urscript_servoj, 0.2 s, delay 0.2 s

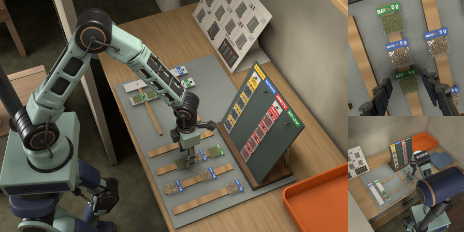R joints -26 35 -28 113 27 38 -38, 475 23 65, -1 1 -100, 30 -95 -1, 57. Torso joints 383. Base. Camera 416 -723 1303, 2 60 -80, 100 -7 -3
servoj([-0.4523, 0.6179, -0.4965, 1.9770, 0.4732, 0.6672, -0.6549])
rq_move(150)
set_torso([0.383])
set_base([0.000, 0.000, 0.0000])

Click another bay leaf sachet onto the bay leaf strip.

servoj([-0.4445, 0.6357, -0.4830, 1.9798, 0.4822, 0.6436, -0.6637])
rq_move(149)
